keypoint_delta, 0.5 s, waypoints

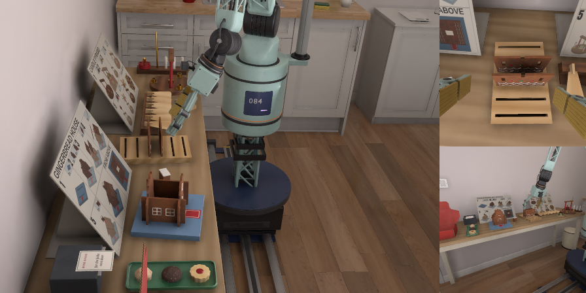R -120 812 1546, -50 86 -7, -3 7 100, 157. Base. Camera 944, 3 50 86, 100 -6 0

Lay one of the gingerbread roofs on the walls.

R492528523507502497462478494 B500500500
